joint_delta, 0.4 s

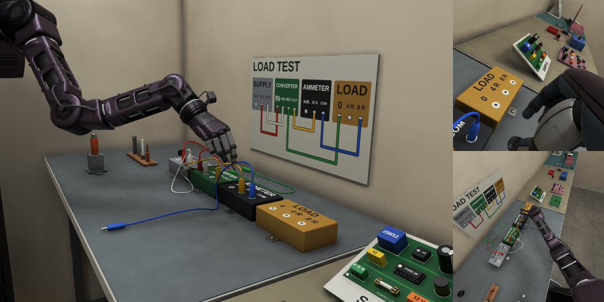R joints -20 32 83 81 -3 -68 61, 20 -740 142, 15 -32 -93, -63 -76 16, 14, tips 13 21 104, 13 58 105, 6 37 62, -8 33 55, -18 33 50. Torso joints 791. Base. Camera -749 -1009 337, 92 33 -21, 34 -94 0

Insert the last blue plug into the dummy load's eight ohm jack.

R598463588604397364314501t500500500i500500500m500500500r500500500l500500500 B500500500
